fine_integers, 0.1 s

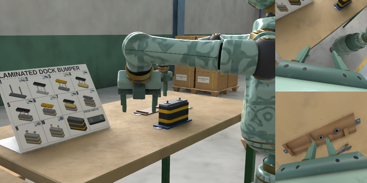R 610 -320 74, 0 -1 -100, -45 -89 1, 32. L 374 495 193, 23 -52 -82, -91 -41 -1, 72. Base. Camera -14 1343 403, 41 -89 -17, -91 -42 0
61035,-31959,7441,30521,-7192,4,3206,37352,49466,19276,22851,-14882,7176,7242,0,0,0

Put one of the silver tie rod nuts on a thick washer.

60945,-31899,6291,30550,-7058,-2,3206,37336,49455,19283,22853,-14884,7176,7242,-3,23,1
